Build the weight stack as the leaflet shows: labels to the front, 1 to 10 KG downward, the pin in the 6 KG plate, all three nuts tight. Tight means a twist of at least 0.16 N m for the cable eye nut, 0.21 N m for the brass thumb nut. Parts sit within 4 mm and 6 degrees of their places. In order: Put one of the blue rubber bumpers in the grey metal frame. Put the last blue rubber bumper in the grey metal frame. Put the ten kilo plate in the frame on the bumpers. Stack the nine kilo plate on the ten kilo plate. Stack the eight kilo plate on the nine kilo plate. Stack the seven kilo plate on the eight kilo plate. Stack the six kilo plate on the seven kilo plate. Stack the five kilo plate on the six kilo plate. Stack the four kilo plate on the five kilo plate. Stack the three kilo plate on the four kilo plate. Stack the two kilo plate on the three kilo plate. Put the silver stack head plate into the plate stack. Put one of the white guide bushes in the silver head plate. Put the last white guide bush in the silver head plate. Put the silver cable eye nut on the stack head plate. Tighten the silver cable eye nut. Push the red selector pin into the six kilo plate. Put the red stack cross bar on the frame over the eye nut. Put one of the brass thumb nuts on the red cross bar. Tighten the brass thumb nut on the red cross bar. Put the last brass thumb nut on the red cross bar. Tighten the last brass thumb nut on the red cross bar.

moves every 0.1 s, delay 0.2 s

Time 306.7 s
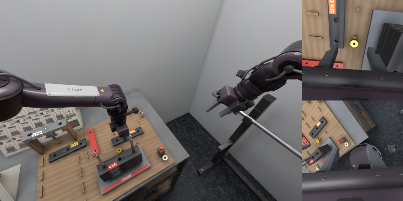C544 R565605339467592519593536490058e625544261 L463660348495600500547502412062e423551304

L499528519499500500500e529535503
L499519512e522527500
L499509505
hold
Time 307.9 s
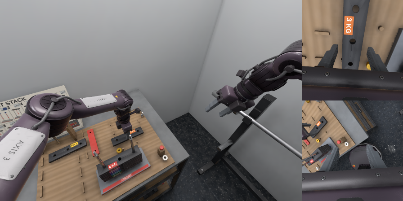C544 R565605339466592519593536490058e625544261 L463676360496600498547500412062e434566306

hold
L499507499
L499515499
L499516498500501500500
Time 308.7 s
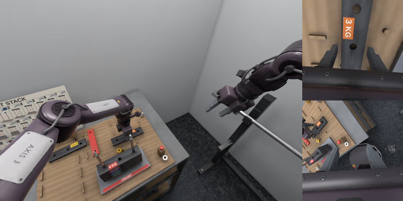C544 R565605339467592519593536490058e625544261 L462684360496600498546500411062e437572305

L499501497500500500460
L499499498
hold
L499499498500500500460
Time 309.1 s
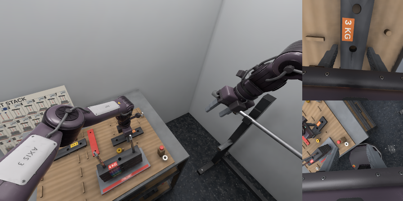C544 R565605339467592519593536490058e625544261 L462686360495600497546500411053e439575304

L499499498500500500490
L499499498500500500490
L499497498500500500490
L499487498500501500500
L500474498500504499500
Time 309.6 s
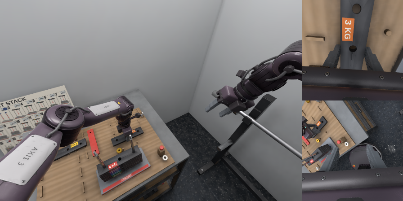C544 R565605339467592519593536490058e625544261 L462686360495600497546500411050e439575304

L500464499501513498500
L500458497500522498500
L500457496499526498500
L500459496500527498500
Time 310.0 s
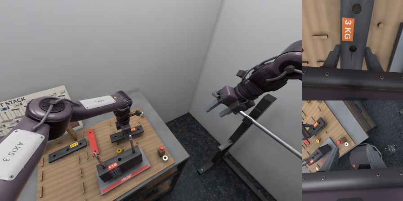C545 R565605339467592519593536490058e625544260 L463673359497600498528499404050e431565305

L500462496500527498500e492469500
L500462497499527497500e495470499
L500462497499527497500e498472498
L499462496500527498500
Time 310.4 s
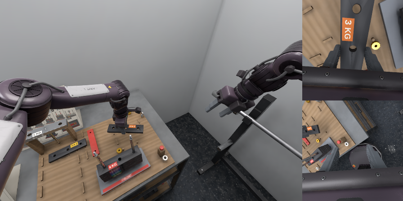C545 R565605339466592519593536490058e625544261 L463659358499600498490498401050e427554305

L500461495500527498500
L500462495499526498500
L500463495499526497500e497484496
L500464495500527497500e496485495
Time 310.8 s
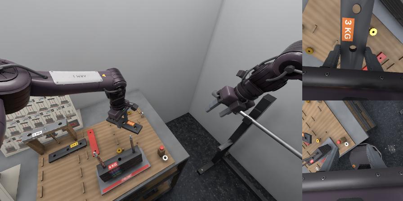C545 R565605339467592519593536490058e625544261 L463642356501600496445497417050e423539303

L500466493500527497500e499480494
L500469490500527498500e501479494
L500471488500527499500e502479493
L500473486500526499500e502479492
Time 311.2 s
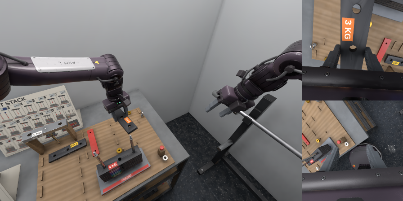C545 R565605339467592519593536490058e625544261 L464630354503600495418499443050e421532300

L500476485501526499500
L500478483501527500500e494489493
L499481481501527500500e493492493
L500483480501527499500e495488491
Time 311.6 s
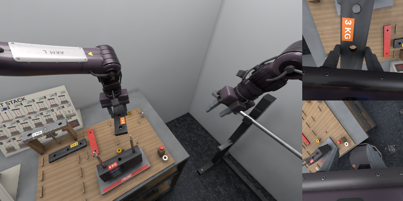C545 R565605339466592519593536490058e625544261 L464619348501600496401500487050e418522295

L500485478501527499500e496486490
L501487475501527500500e496487490
L501490473501526500500e495489490
L501492472500526499500e494490490
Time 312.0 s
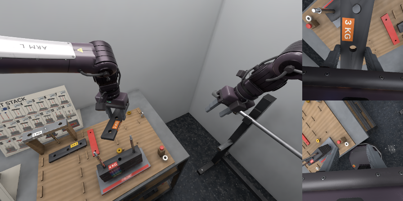C545 R565605339467592519593536490058e625544261 L464613339500600497405501530050e414516290

L501494470500527499500e494490489
L501497468501527500500e494492490
L501499467501527500500e494493490
L502500467501526500500e495494491
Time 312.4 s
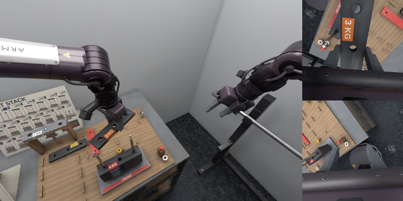C544 R565605339466592519593536490058e625544261 L465612326500600499426500567050e410512284

L501500471500521500500e496496493
L501499479500515500500e498497495
L500498489500508500500e500498498
Le501499500
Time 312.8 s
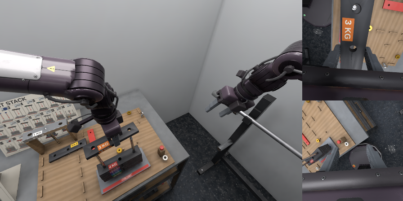C544 R565605339466592519593536490058e625544261 L466614314500600500452500588050e407510281

L499496499
hold
hold
hold
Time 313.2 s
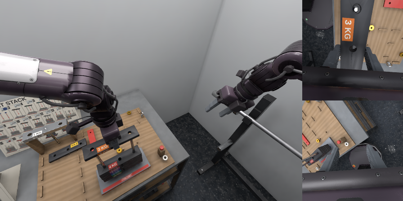C544 R565605339467592519593536490058e625544261 L466614314500600500454500589050e407509281

hold
L499495499
hold
hold
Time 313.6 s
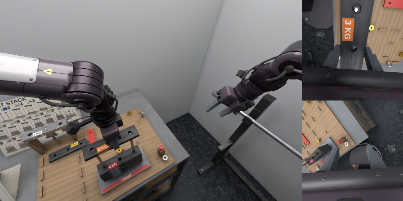C544 R565605339467592519593536490058e625544261 L466613314500600500454500589050e407509281

L499497498
hold
L500499498
L500504498
L500509498500500499500
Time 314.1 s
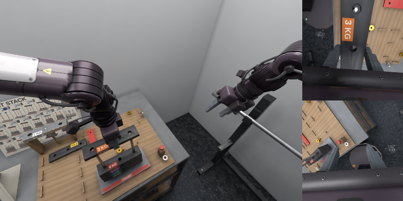C544 R565605339467592519593536490058e625544261 L466614314500600500454500589050e407510281

L499513499
L499512499
L499508498
L499504498
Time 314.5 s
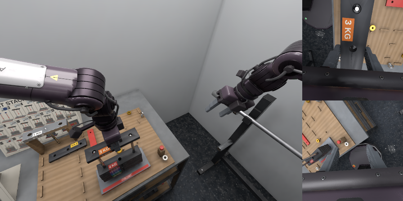C544 R565605339467592519593536490058e625544261 L466620314501600500454501589050e407513284

L499504498
L499507498e499512508
L499513498e498516510
L499522498498500499500
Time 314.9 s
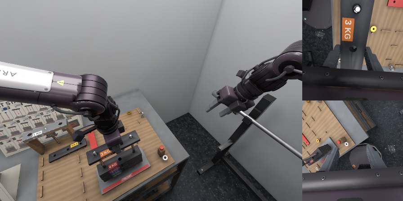C544 R565605339466592519593536490058e625544261 L466624314501600500454500589050e407516286

L499529499496500498500e498528515
L499533498495500497500e497534515
L499535498496500498500
L499531498498500499500
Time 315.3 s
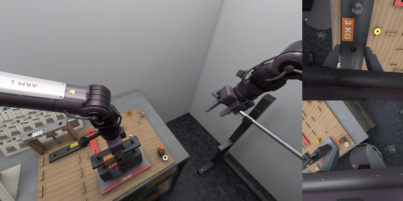C544 R565605339467592519593536490058e625544261 L466636314503600496454505589050e406524291

L500523498e500525508
L499515498e498522505
L499509498e500512503
L499503498e502505502
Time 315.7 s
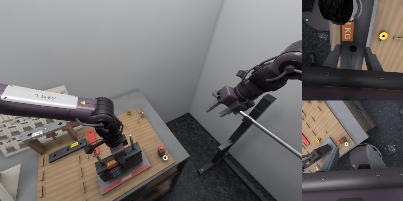C544 R565605339467592519593536490058e625544261 L466651313504600493454508588050e406539296

L499498498499500500500e501501501
Le503499501
hold
hold
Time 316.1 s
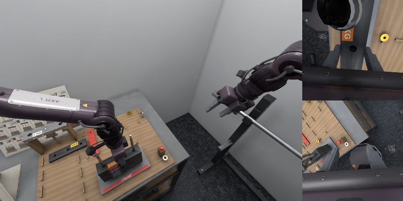C544 R565605339467592519593536490058e625544261 L466653313504600492454509588050e406540296

L500500498500500500510
L500500498500500500508
hold
hold
hold
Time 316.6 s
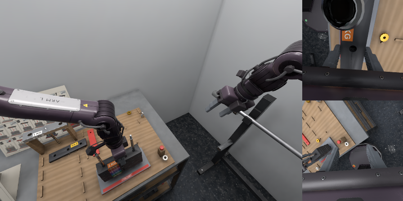C544 R565605339467592519593536490058e625544261 L466653314504600493454508588050e407540297

hold
L497493499
L496482500
L491479507501494499460
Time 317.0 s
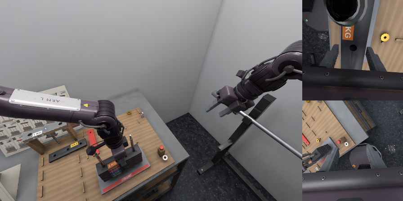C544 R565605339466592519593536490058e625544261 L466652314504600492454509588058e406539296

L481486516502485500460
L473495525502478500470
L468502530503475500500
L466505530503474500500
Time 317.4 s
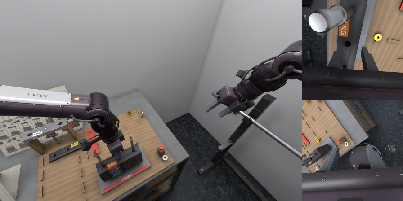C544 R565605339466592519593536490058e625544262 L460645319505600495441507580022e399537292

L466505530503474500500e486514492
L465506528503474500500e486517492
L464508524503474500500e489513493
L463509521504474500500e491509493
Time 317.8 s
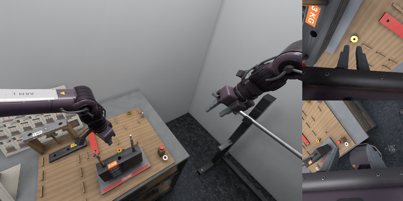C544 R565605339467592519593536490058e625544261 L446648333506600502414505551013e393543287

L463511517504474500500
L462512512503474501500
L461513509503474501500
L461515506504474502500
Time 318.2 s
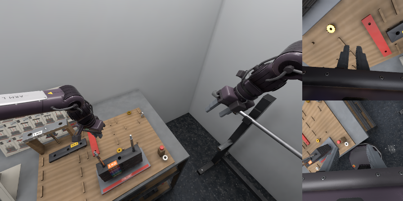C544 R565605339467592519593536490058e625544261 L430653343504600509401503512013e388547284

L460516503504474503500e492517492
L460516499503474503500e491518491
L459518496503474503500e493513491
L458519494503474503500
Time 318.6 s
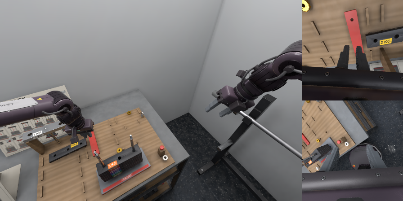C544 R565605339467592519593536490058e625544261 L412660346497599514404501472013e383554279

L458519493503475503500
L459519492503475503500
L460519491504475503500
L465516492503478502500
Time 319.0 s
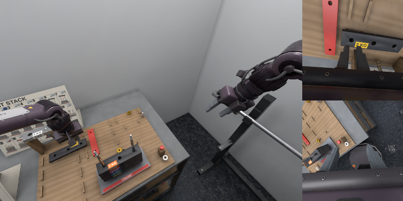C544 R565605339467592519593536490058e625544261 L396667344488598515420499440013e381557276

L474512493502484502500
L485507496501490501500
hold
hold
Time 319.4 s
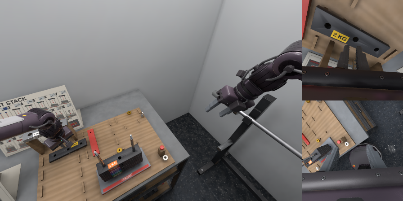C544 R565605339467592519593536490058e626544262 L380676341480597513445500416013e380563274

hold
L500499499
L500504499
L500511499501500500500
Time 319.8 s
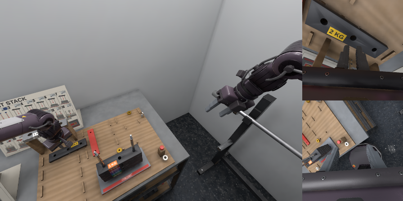C544 R565605339467592519593536490058e625544262 L379676341479597513447500415013e380563274

L501514499
L501512499
L500509499
L500508499
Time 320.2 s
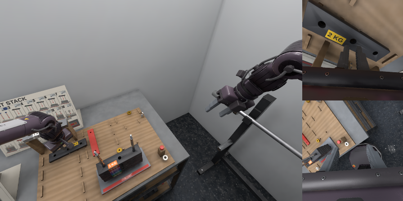C544 R565605339467592519593536490058e625544262 L379681341479597513447500415013e382565275

L500507498
L501510497
L502512495
L504512491
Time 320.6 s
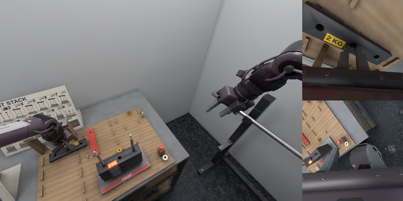C544 R565605340466592519593536490058e625544263 L378682342479597514447501415013e382567277

L506512487498501500500
L508511483
L509506483e501499502
L505499488
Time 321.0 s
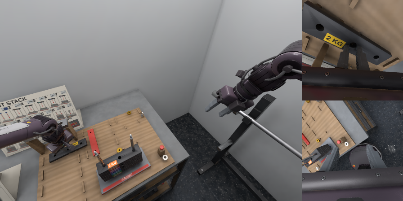C544 R565605340467592519593536490058e625544262 L379682341478596516447502415014e381566274

L500491495
L498484501
L499485502
hold
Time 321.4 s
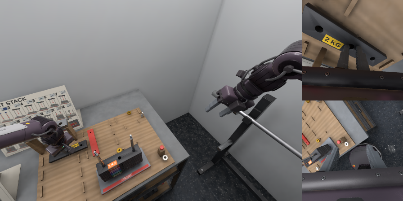C544 R565605339467592519593536490058e625544262 L381681338479597514447500416013e380564273

hold
L500499499
hold
hold
hold
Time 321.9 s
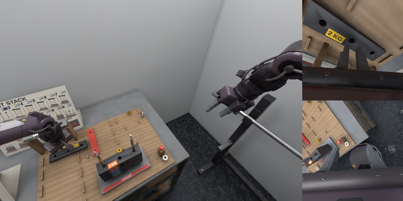C544 R565605339467592519593536490058e625544261 L380677339479597513446500416013e380563273

L500499500
L501499500
hold
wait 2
L500499498500493498540
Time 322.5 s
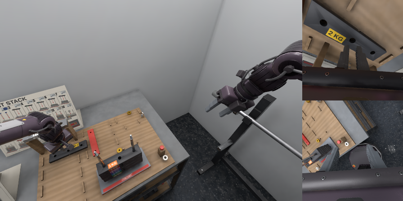C544 R565605339467592519593536490058e625544262 L381677339479597513446500416013e380563273

L500499497500485495540
L500499497500480493540
L499499497500477493540
L500499496499476492533
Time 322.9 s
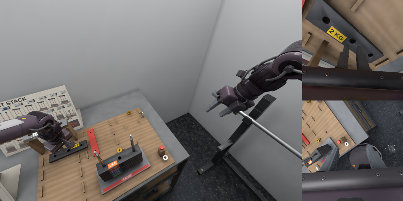C544 R565605339467592519593536490058e625544262 L381677338482598510460502408022e380563273

L500498497500476492500
L500498497500476492500
L500498497500476492500
L501499496499476492500
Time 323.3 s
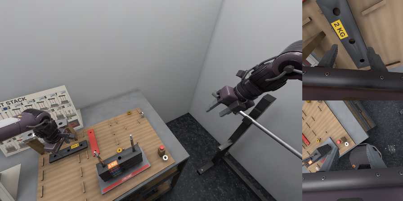C544 R565605339467592519593536490058e625544261 L381677337491600505497505400062e380565273

L500498498499477493500
L500498498500481494500e501501502
L501498498500486496500
L501499498500493498500
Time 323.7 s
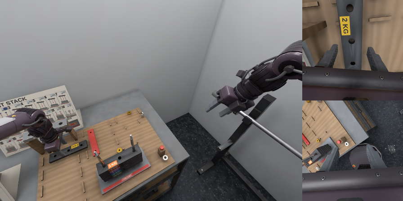C544 R565605339467592519593536490058e625544261 L381677337503600502536501407062e379567271

hold
L500499499
hold
L500500499
L501508499
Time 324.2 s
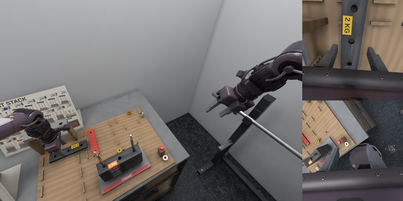C544 R565605339467592519593536490058e625544262 L381676336504600502541500409062e379567271

L501516499501500499500
L501517499
L501513499
L501511500
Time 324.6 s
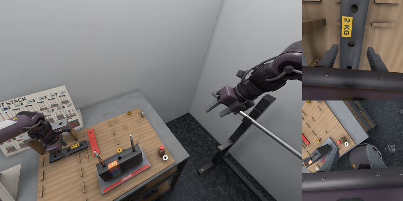C544 R565605339467592519593536490058e625544262 L381682336505600503541501409062e381570272

L501509499500500500460
L501505499500500500460
L501500499500500500460
L500499499
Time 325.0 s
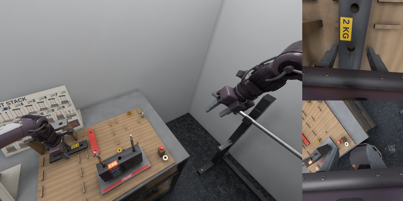C544 R565605339467592519593536490058e625544261 L381686337505600503541500409061e382573274

L500499498500500501460
L500499498500500500490
L500497498500500500490
L501487498500501500490
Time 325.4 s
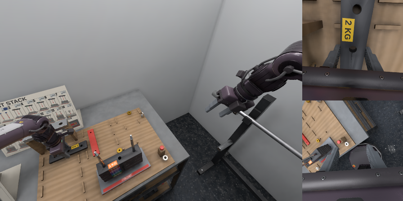C544 R565605339467592519593536490058e625544261 L381686337505600503541500409050e382573274

L504475497501504500500
L511464499503513499500
L517461496504522499500
L521457496504526498500
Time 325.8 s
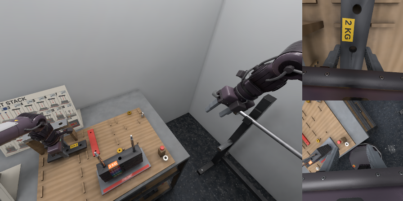C545 R566605339467592519593536490058e626544261 L383679335506600503532501405050e379568269

L522458495504527498500
L522461496504527498500
L522464495504526498500
L522463496504526498500e496486493
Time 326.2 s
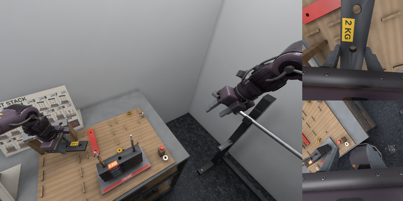C544 R565605339467592519593536490058e626544261 L392662333510599506491507401050e374561263

L522462495504527498500e498485494
L522462495504526498500
L522462494504526498500
L522463494504526498500
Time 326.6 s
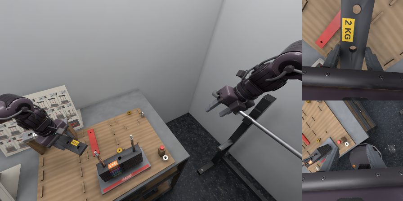C544 R565605339467592519593536490058e626544261 L402647331515599507452514413050e372555258

L522463495504526498500
L522465494504526498500
L523466493504527498500
L524468493503527499500e504488509
